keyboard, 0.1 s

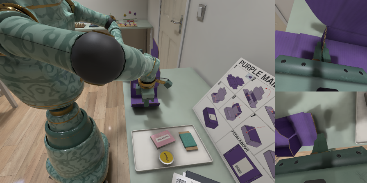R 35 440 527, 1 99 17, 6 17 -98, 0. L 50 476 868, 71 70 2, 3 0 -100, 2. Base. Camera 505, -1 58 82, 100 1 0

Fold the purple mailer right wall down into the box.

R> d1 f13 s9 k2 L> x2
